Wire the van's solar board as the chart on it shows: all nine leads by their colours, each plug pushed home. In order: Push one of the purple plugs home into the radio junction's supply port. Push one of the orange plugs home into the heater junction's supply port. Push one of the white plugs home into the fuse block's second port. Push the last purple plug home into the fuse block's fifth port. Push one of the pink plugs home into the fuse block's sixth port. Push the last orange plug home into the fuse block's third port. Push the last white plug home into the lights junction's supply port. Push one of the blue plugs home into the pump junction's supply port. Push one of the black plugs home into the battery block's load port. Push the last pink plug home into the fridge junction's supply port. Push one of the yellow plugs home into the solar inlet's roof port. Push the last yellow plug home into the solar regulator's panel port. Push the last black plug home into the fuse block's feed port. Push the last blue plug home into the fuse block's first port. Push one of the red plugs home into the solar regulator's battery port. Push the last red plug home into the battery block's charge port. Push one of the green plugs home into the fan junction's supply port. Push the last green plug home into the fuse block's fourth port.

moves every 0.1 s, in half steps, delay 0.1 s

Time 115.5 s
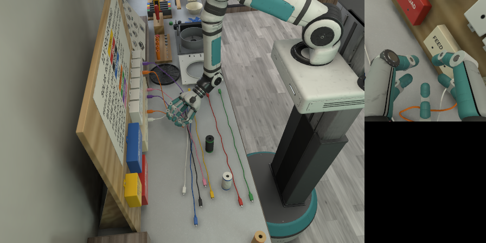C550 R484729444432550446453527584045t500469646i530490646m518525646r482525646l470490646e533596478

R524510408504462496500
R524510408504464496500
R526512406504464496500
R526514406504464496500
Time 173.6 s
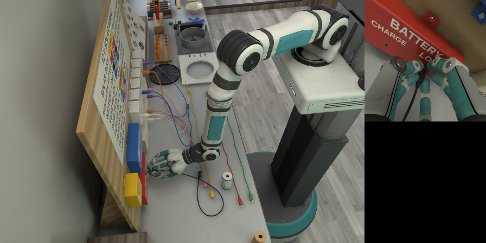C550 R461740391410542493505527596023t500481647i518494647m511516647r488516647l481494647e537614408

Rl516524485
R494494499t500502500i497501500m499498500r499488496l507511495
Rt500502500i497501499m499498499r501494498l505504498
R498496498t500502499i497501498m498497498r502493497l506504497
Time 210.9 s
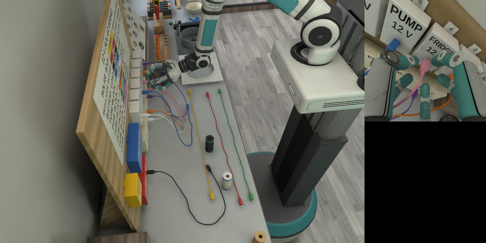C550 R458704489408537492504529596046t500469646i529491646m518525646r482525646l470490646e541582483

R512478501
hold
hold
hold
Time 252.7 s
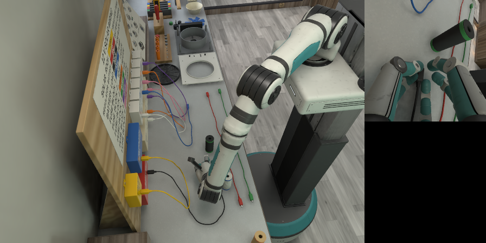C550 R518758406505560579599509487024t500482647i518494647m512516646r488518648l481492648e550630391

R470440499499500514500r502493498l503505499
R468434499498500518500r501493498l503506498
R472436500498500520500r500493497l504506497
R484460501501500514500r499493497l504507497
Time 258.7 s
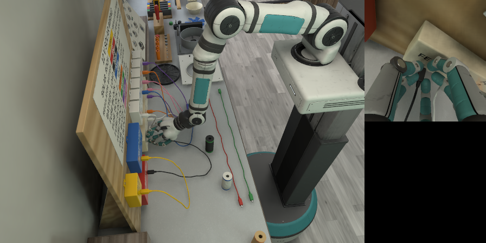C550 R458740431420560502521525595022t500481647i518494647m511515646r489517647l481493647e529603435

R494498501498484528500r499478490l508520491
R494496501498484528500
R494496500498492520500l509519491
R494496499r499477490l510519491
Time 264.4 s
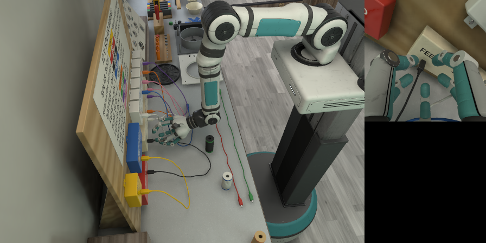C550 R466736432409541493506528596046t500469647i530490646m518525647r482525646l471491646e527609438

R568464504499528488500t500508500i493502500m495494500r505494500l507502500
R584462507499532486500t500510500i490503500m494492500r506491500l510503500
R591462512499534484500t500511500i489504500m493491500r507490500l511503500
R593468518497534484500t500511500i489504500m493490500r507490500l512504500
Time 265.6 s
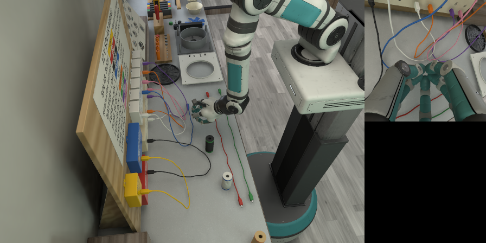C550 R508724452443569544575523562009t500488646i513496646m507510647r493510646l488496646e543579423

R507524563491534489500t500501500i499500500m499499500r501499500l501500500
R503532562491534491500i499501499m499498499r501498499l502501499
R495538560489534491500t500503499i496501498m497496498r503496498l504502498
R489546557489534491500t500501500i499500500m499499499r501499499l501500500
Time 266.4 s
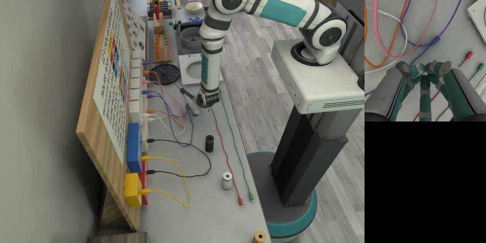C550 R505744477479583552598517511008t500488647i512496647m507510647r493510647l488496647e532589445

R473558514490522497500
R477546506494516499500
R488532501496508500500
R498524500
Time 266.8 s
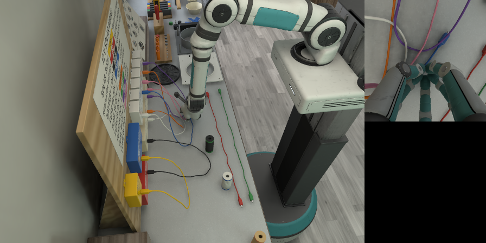C550 R500757479489586549599515495008t500488647i512496647m507510647r493510647l488496647e527601449

R502522500
R502522500
R500520502
R504518500
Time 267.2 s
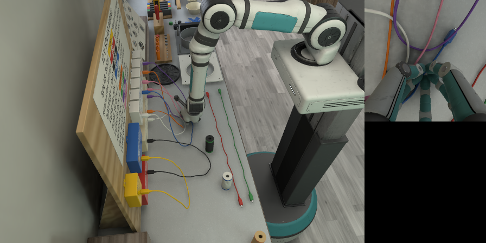C550 R500762479489587549599515495008t500488647i512496647m507510647r493510647l488496647e526607450

R518508496
R531502491
R539502487r498501501
R543502488
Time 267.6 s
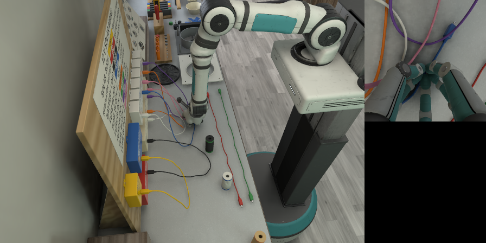C550 R504763477489587549599516495006t500488647i512496647m508509648r495507645l489495647e525608448

R543500488r497502502
R543500488r497503502l501502500
R543500488r497503503
R543500486r497504503
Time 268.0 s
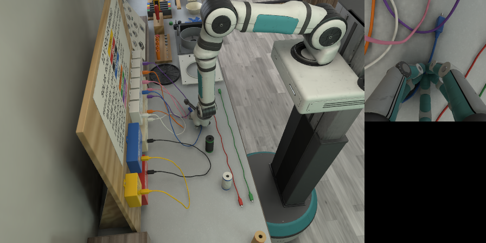C550 R512763474489587549599516495006t500488647i512496647m508510648r495507645l489495647e526608445

R543502486r496504503
R543502488
R541502489r496505503
R535498491t500500499i500500499m499500499r494506503l499501499
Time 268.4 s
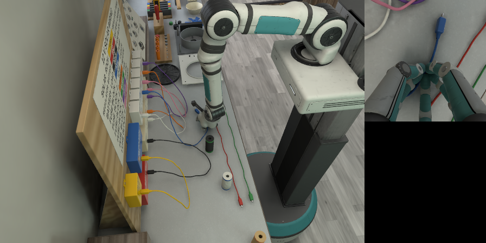C550 R521763471488587549599516495006t500488647i512496647m508510648r495507645l489495647e526607441

R522478496t500496499i503499499m502503499r492510503l495500499
R508458501502500500500t500493499i507498499m504506499r489514503l493498499
R496450504508494503500t500490500i509497500m506508500r493510500l491497500
R487454507514488503500t500489500i511496500m507510500r495507499l489496501
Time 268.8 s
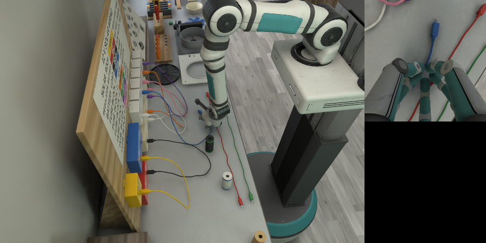C550 R524757470488586550599516496020t500483646i515495646m510513647r487517648l484495646e528603439

R481464508518484503500t500489500i512496500m507510500r496506498l489496500
R477472510520482506500t500491500i510497500m506508500r497505499l491497500
R477476510519480508500l494498500
R479480512519480510500
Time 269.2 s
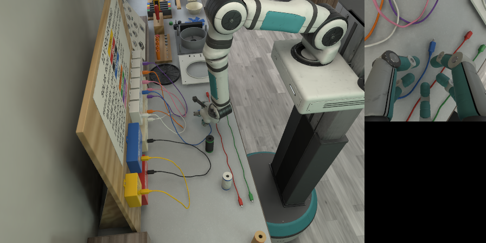C550 R519750472478578559597519511043t500470646i528491646m517523647r482524646l473491646e530599435

R479482512519480510500
R477482510519482510500
R479484508519482510500
R483486509515484509500
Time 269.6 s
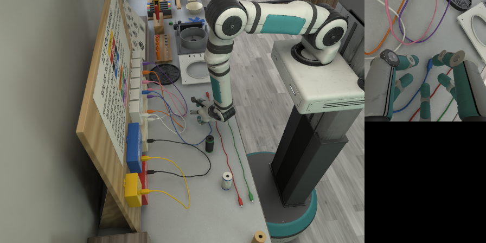C550 R513745474464567565593523528046t500469646i530490646m519525647r482525647l471490647e530601432

R491490507509490507500
R500496504
hold
hold
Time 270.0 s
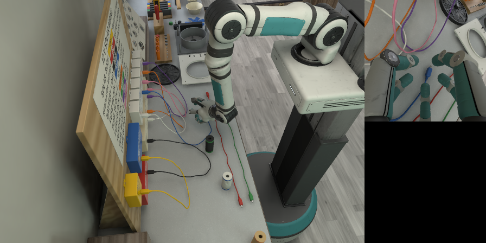C550 R511744475457561566590524536046t500469646i530490646m519525647r482525647l471490647e529604431

hold
hold
R502500504
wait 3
R508514521500498500500
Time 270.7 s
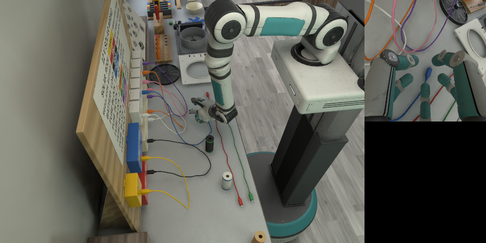C550 R511744475457561566590524536046t500469646i530490646m519525647r482525647l471490647e529604431

R513528541500496500500
R514534551500494500500
R516538551498494502500
R514540545498496502500
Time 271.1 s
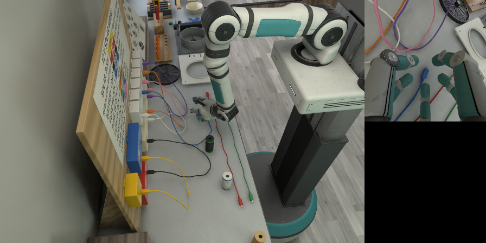C550 R513749482456561565589524538046t500469646i530490646m519525647r482525647l471490647e526610439

R509542537500496500500
R504536522
R501528510t500501500i499500500m499499500r501499500l501501500
R500516504t500505500i496501500m497496500r503496500l505502500
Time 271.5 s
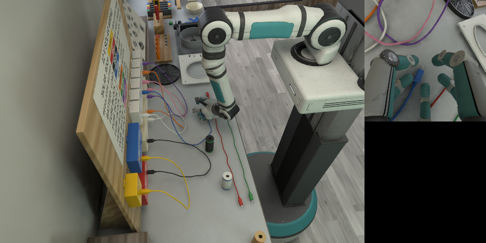C550 R514758490454562564588524540046t500469646i530490646m519525647r482525647l471490647e524620449

R500506502
R502504502t500505500i496501500m497496500r501496500l503502500
Rt500505500i496502500m497496500r501496500l504502500
R502502502t500505500i496502500m497496499r501496500l503502500
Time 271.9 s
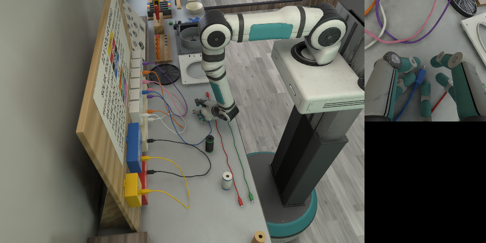C550 R514761490454562564588524540036t500474646i526491646m516521647r486521646l477491646e524622450

R500502502t500505500i496502500m497496500r501496501l503502501
R500502500t500505500i495501500m497496500r498500500l499501500
R502502500t500505500i495501500m497496500r498501500
Rt500505500i495501500m497496500
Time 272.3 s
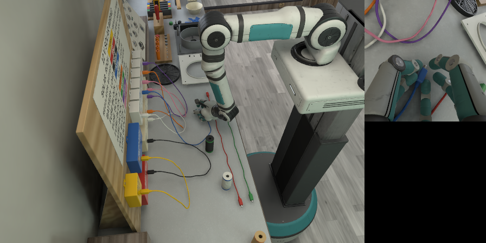C550 R514761490454562564588524540026t500480647i522493647m513517647r488518647l480492647e524623450

R502498502t500500499i499500499m499499499r499498500l501502500
R502494502t500498500i499500500m500501500r500497501l502502501
R502488502r501496501l503503501
R502476500r501495500
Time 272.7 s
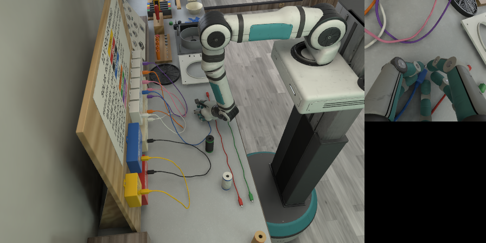C550 R514761490454562564588524540022t500482646i518494646m511514646r488519646l480492647e524622450

R502464500l503503499
R502452502r501495499
R502442502r500495499l503504498
R500436502r500494498
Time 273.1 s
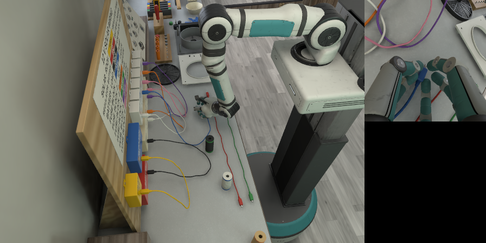C550 R514754490454562564588524540023t500481646i518494647m511515647r489517648l481492648e524615450

R500438502l503505498
R502462502l503505498
Rr499494498l503506498
R502498500
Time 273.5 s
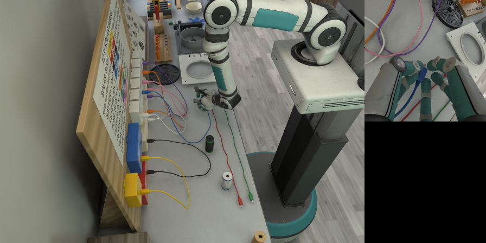C550 R514742490454562564588525540022t500481646i518494647m511515647r490517647l481492647e527603450

R502498500r499493498l504506498
Rl504507497
R504494500500498500500r499493497
R509474491500490500500
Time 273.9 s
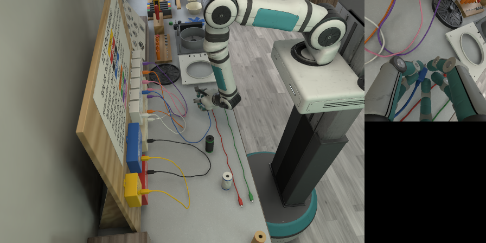C550 R514742490454562564588524540022t500481646i518494647m511515647r490517647l482492647e527603450

R512456477500482500500r498492497l503508497
R508460451500474500500
R502472426500468502500r498492497
R491482413500466502500
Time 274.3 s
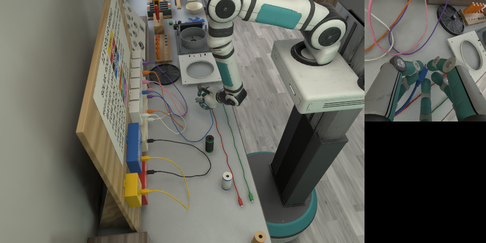C550 R516735484446562557582524551022t500481646i518494647m511516647r490517647l482493647e529596446

R481490410500468500500r498491497l504509497
R465494417500468500500
R446494427498468500500
R428498448498468500500l504509497
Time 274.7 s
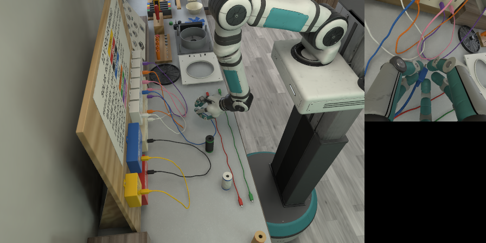C550 R511732464433561542567524571022t500481646i518494647m511516647r489517647l482493647e532594432

R414504467500466500500r497490497
R411512481500466500500l504510497
R412516491498466500500
R416518495498464500500
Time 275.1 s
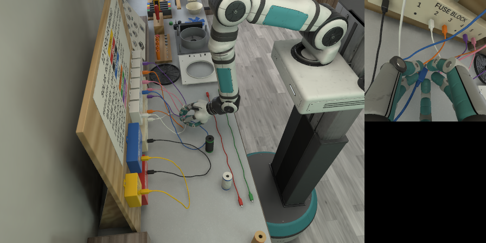C550 R492733454425561525547524585022t500481646i518494647m511516647r489517647l481493647e531593437

R420518497498464500500r497489497
R428518500498468500500l505510496
R438518501500470500500l505511496
R452514500500476500500r498488496
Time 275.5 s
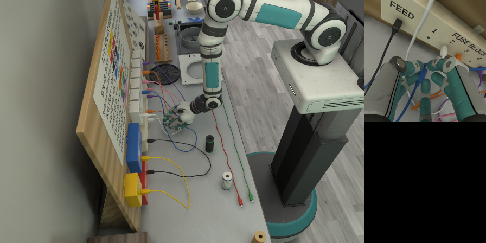C550 R474738451421562504524524594023t500481646i518494647m511516647r488517647l481493647e528597449

R466508501498484500500l506511496
R482502500498490500500
Rr498487495
hold
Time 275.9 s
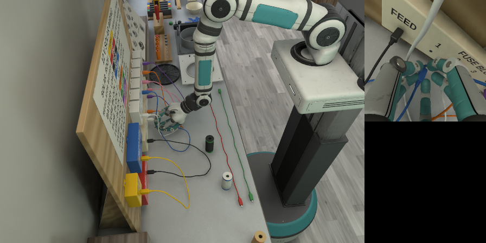C550 R465740451422562494511524596023t500481646i518494647m511516647r488517647l481493647e527600455

Rl506511495
Rr498487495
Rr498486495l507512495
hold
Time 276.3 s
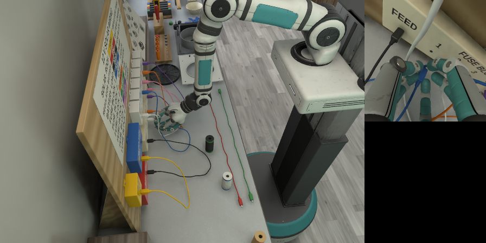C550 R465740451422562493511524596023t500481646i518494647m511516647r489517647l481493647e527600455

R502498500l507512495
hold
Rr498485494
Rl507512494
hold
R512500501l507513494
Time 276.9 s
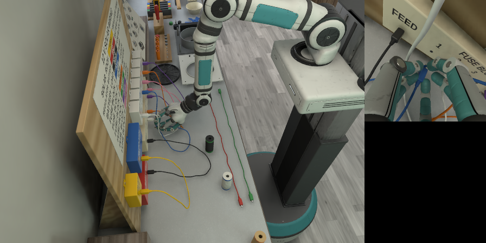C550 R465740451422562493511524596022t500481646i518494647m511516647r489517647l481493647e527600455

R530502503500500496500r498485494l507513494
R544502506501500492500
R548502506501500492500r498484494
R550506506501500492500
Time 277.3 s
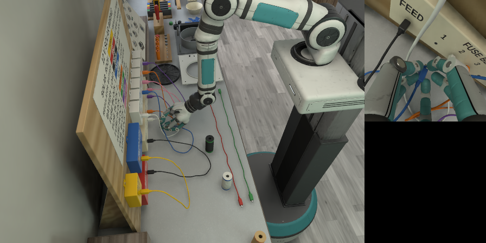C550 R472741451424565493512524596022t500481646i518494647m511516647r489516647l482493647e528599455

R550508506501500492500l508513494
R548508504501500494500l508514494
R546510504501500494500
R546512506501500492500r498483494
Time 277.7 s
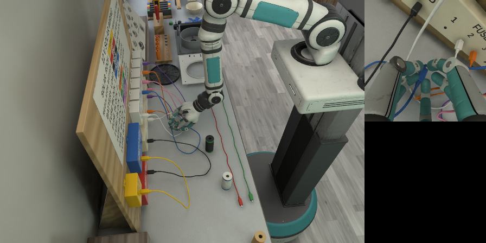C550 R483743452428569494513522597022t500481646i518494647m511516647r489516647l481493647e528598456

R544512506501500494500
R534508505500500496500
hold
R504498500l508515494
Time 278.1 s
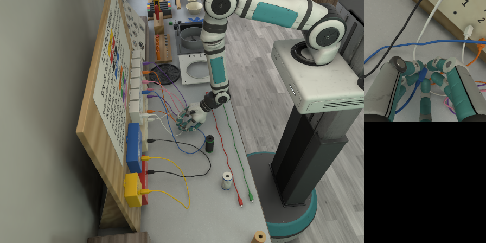C550 R491746453431572494514521597022t500481646i518494647m511516647r489516647l481493647e528599457

Rr498483493
hold
Rl509515493
R502486502500500502500r498482493
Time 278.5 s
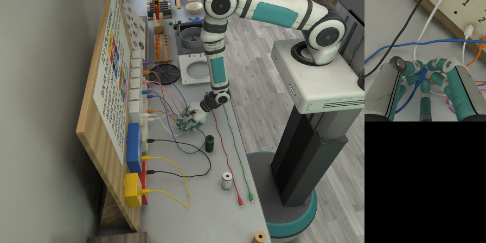C550 R491745453431572494514521597022t500481646i518494647m511516647r489516647l481493647e528599457

R502462502498500506500
R504446502497500510500
R504440500499500510500r497482492l509516493
R500438500499500510500
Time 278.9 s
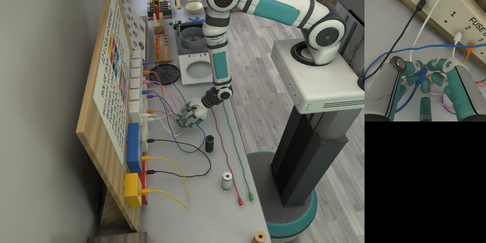C550 R491737453427568493513523596022t500481646i518494647m511516647r489516647l481493647e530594457

R498438500499500510500
R488446499499500510500l509516492
R470458497499500508500
R454474498499500506500r497481492
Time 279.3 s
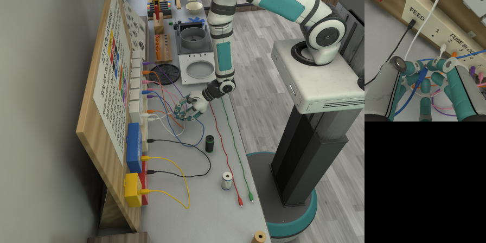C550 R489724452423563493511524596022t500481646i518494647m511516647r489516647l482493647e534584457

R444488497
R440494497l509517492
R442496497
R444502495
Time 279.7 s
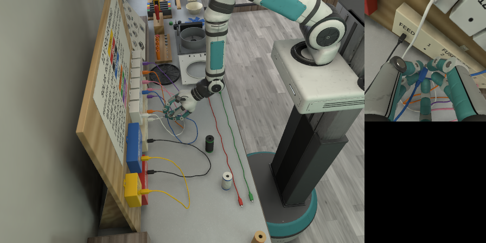C550 R476722451421561493511525596022t500481646i518494647m511516647r489516647l482493647e535582456

R444506495
R454520498
R470538499
R486552501r496480492
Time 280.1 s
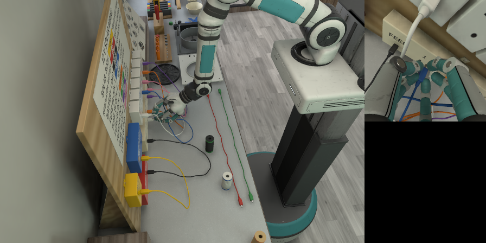C550 R464726450421561493511525596022t500481646i518494647m511516647r489516647l482493647e533586455

R496556502
R502552502l509518492
R504542502
R504526502
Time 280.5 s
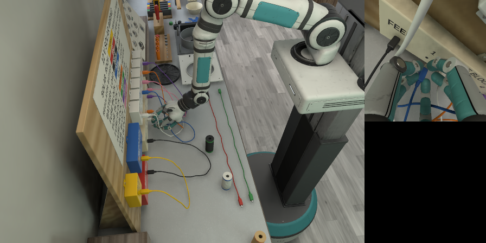C550 R463738450421561493511525596022t500481646i518494647m511516647r489516647l482493647e528597455

hold
R502500500
Rr496479492
Rl510518491
hold
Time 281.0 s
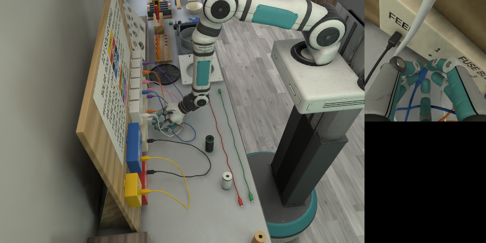C550 R463740450421561493511525596022t500481646i518494647m511516647r489516647l482493647e527601455

R502498502l510519491
hold
R498498500
R492498499
R484500499r496478491
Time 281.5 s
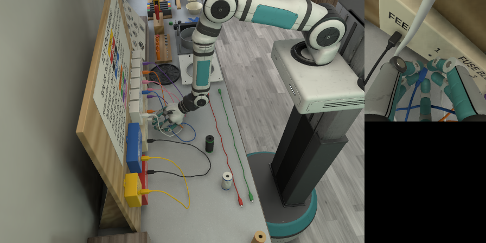C550 R462740450421561493511525596022t500481646i518494647m511516647r489516647l482493647e527601455

R480500500
R482498500
R486496501
R490498499
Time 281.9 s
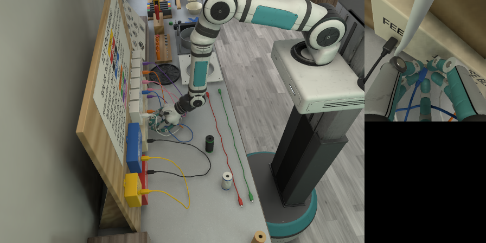C550 R458741450421561493511525596022t500481646i518494647m511516647r489516647l482493647e527602454

R494498499r496478490
R494498501l510520490
R494496501500502502500
R494496501499500506500r496477490
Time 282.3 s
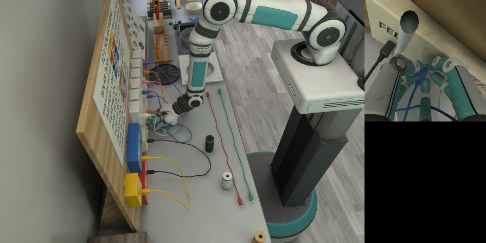C550 R457741450422562493511525596022t500481646i518494647m511516647r489516647l482493647e527602454

R494498501499500512500
R494498501498500522500
R494498501498500528500
R494496501497500530500
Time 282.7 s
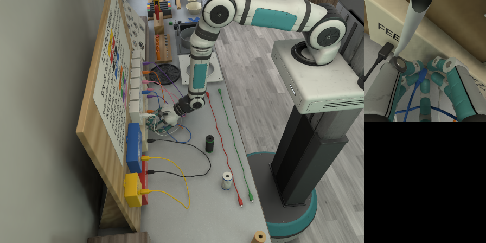C550 R456740450417555493509526596022t500481646i518494647m511516647r488516647l481493647e526606454

R494496499498500524500
R494496499499500514500l512520490
hold
R492494501r498476490
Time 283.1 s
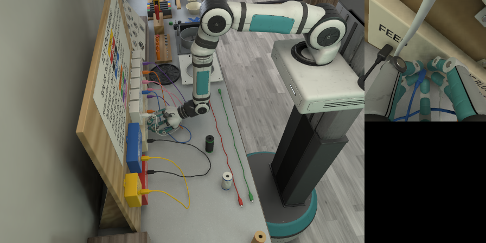C550 R456740450410542492505528596023t500481646i518494647m511516647r488516647l481494647e525613454

Rl512521490
Rt500503500i497501500m498497500r500493498l504506498
R494496501t500502499i497501499m498497499r503495498l505503498
R496496502t500501499m499498498r502495497l504503497
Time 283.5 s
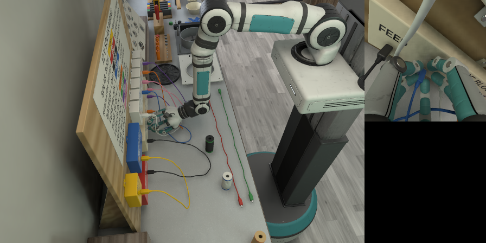C550 R456740450410542492505528596022t500482647i518494647m511515647r488517647l480494647e525613455

Rt500496500i503499500m502503500r499499499l500502499
R506498501t500491501i509498501m506507501r495503500l494500500
R512500501500500504500t500491501i510497501m506508502r494505501l493499501
R520504504500500504500m505506500r495504500l494499500
